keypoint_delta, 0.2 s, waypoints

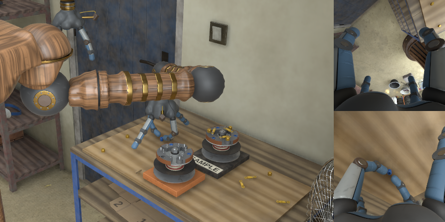R 0 873 1581, 0 100 0, -71 0 71, 21, tips 0 -20 163, 146 0 158, 0 20 163, -147 0 157. L -387 587 1788, 0 100 0, 87 0 -50, 195, tips 0 110 179, 110 0 179, 0 -110 179, -110 0 179. Camera 900, 1 43 90, 100 -2 0

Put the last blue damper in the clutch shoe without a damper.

R501508500500500500500500500t500500500i500500500m500500500r500500499 L500500500
